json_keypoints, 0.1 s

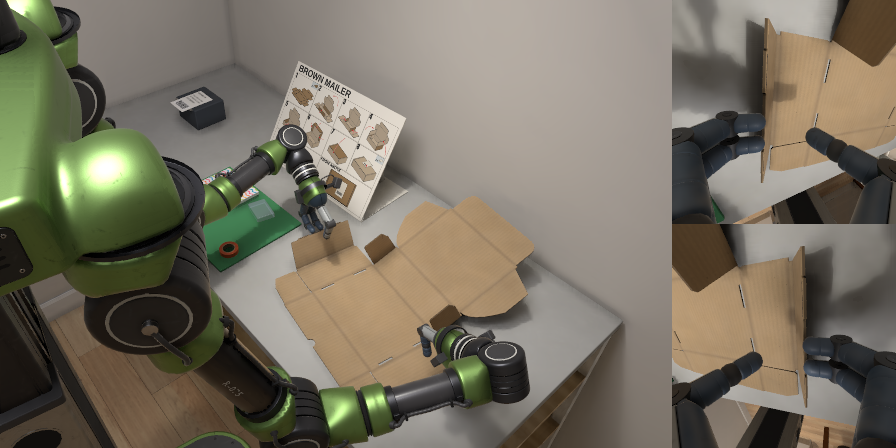R 532 -227 874, 2 37 -93, -2 -93 -37, 36, tips 0 -28 129, 12 25 129, -12 25 129. L 543 209 873, 0 -36 -93, -3 -93 36, 36, tips 0 29 129, 12 -25 129, -12 -25 128. Base. Camera 28 -652 1839, 40 62 -68, 84 -54 0
{"right": {"points": [529.3, -271.4, 986.1, 532.5, -201.2, 884.8, 531.1, -253.7, 864.1], "thumb": [0.0, -28.5, 129.0], "index": [11.5, 24.9, 129.0], "middle": [-11.5, 25.1, 128.8]}, "left": {"points": [543.3, 252.9, 985.2, 542.2, 183.1, 883.7, 543.6, 235.4, 863.2], "thumb": [0.0, 28.7, 129.2], "index": [11.5, -24.6, 128.5], "middle": [-11.5, -24.7, 128.4]}, "base": [0.0, 0.0, 0.000]}

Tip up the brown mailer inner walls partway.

{"right": {"points": [528.9, -269.4, 978.2, 531.5, -194.8, 878.9, 529.8, -253.8, 855.0], "thumb": [0.0, -28.6, 128.9], "index": [11.5, 31.6, 133.7], "middle": [-11.5, 32.1, 133.8]}, "left": {"points": [543.8, 250.6, 977.2, 541.9, 175.9, 878.0, 543.6, 235.7, 853.9], "thumb": [0.0, 28.8, 129.1], "index": [11.5, -32.4, 134.0], "middle": [-11.5, -31.5, 133.8]}, "base": [-0.1, 0.0, 0.000]}
